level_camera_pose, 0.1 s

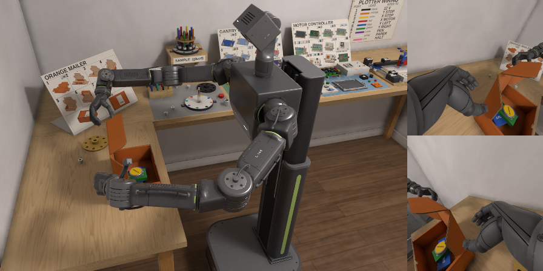R -388 724 1142, 55 57 -62, -76 2 -65, 41, tips 13 12 104, 18 66 105, 3 66 105, -11 66 102, -23 68 92. L -282 724 800, 12 56 82, 99 -2 -13, 41, tips 13 -12 105, 18 -66 106, 3 -66 106, -11 -66 102, -23 -67 92. Base. Camera 1769, 0 57 82, 100 -1 0
R403681535555557438424502435041t500500500i500500500m500500500r500500500l500500500 L429681450512556582599498487041t500500500i500500500m500500500r500500500l500500500 B500500500

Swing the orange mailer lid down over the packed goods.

R408681529553557438424500435041 L429681458511557581599500487041
